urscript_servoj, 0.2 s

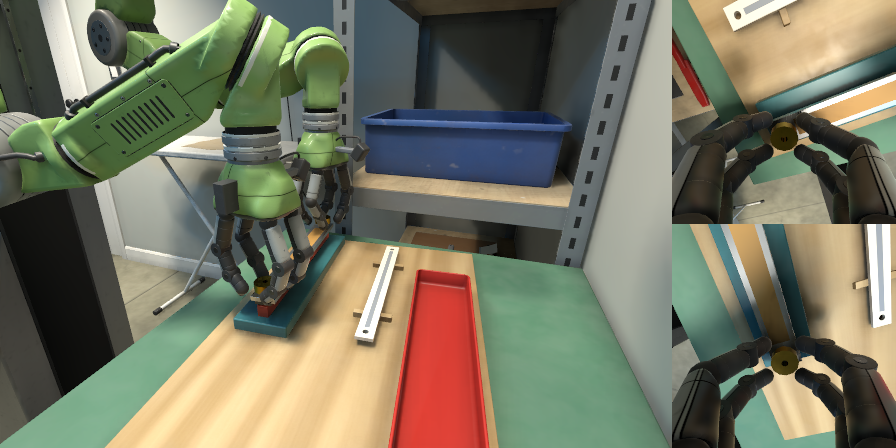R joints -7 -8 29 96 110 160 136, 437 -156 70, 0 0 -100, 94 -34 0, 22, tips 18 -19 146, 18 19 147, -18 19 146, -18 -19 147. L joints -18 -24 78 47 137 125 -144, 457 74 70, 0 -1 -100, -48 -88 1, 22, tips 18 19 147, 18 -19 146, -18 -18 146, -18 19 147. Torso joints 790. Base. Camera 598 -518 297, -18 91 -37, 98 19 -1
servoj([-0.1170, -0.1418, 0.5069, 1.6751, 1.9185, 2.7844, 2.3802]) # right
rq_move(210) # right
set_thumb([0.018, -0.019, 0.146]) # right
set_index([0.018, 0.019, 0.147]) # right
set_middle([-0.018, 0.019, 0.146]) # right
set_ring([-0.018, -0.019, 0.147]) # right
servoj([-0.3143, -0.4247, 1.3619, 0.8155, 2.3838, 2.1782, -2.5152]) # left
rq_move(211) # left
set_thumb([0.018, 0.019, 0.147]) # left
set_index([0.018, -0.019, 0.146]) # left
set_middle([-0.018, -0.018, 0.146]) # left
set_ring([-0.018, 0.019, 0.147]) # left
set_torso([0.790])
set_base([0.000, 0.000, 0.0000])

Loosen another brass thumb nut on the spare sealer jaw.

servoj([-0.1172, -0.1427, 0.5113, 1.6724, 1.9144, 2.7890, 2.3817]) # right
rq_move(211) # right
set_index([0.018, 0.019, 0.146]) # right
set_ring([-0.018, -0.019, 0.146]) # right
servoj([-0.3159, -0.4236, 1.3636, 0.8134, 2.3817, 2.1804, -2.5213]) # left
rq_move(212) # left
set_thumb([0.019, 0.019, 0.147]) # left
set_base([0.000, 0.000, -0.0001])
